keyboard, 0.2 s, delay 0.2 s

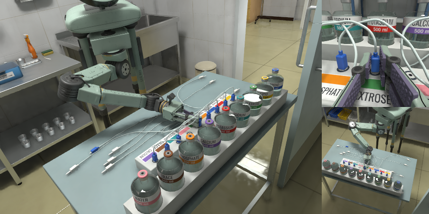R 81 585 805, 79 6 -61, -62 -1 -79, 14. Base. Camera 666, -6 53 84, 99 12 0

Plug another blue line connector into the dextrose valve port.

> r4 k1 l1 x14
